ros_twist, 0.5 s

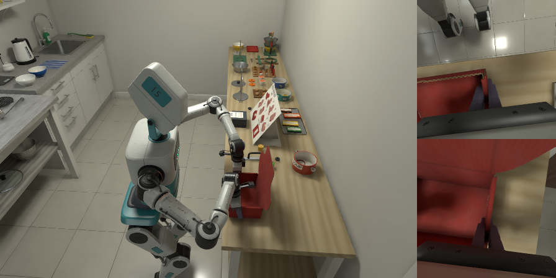R 456 -145 20, 22 -1 -98, -4 -100 0, 9. L 452 95 18, 2 0 -100, 4 100 0, 9. Base. Camera 302 -1015 1166, -1 80 -61, 100 0 0

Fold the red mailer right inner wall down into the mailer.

right_twist: {linear: {x: 0.000, y: 0.000, z: 0.009}, angular: {x: 0.00, y: 0.00, z: 0.00}}
right_gripper: {position: 0.028}
left_twist: {linear: {x: 0.000, y: 0.000, z: 0.011}, angular: {x: 0.00, y: 0.00, z: 0.00}}
left_gripper: {position: 0.028}
cmd_vel: {linear: {x: 0.000, y: 0.000}, angular: {z: 0.000}}
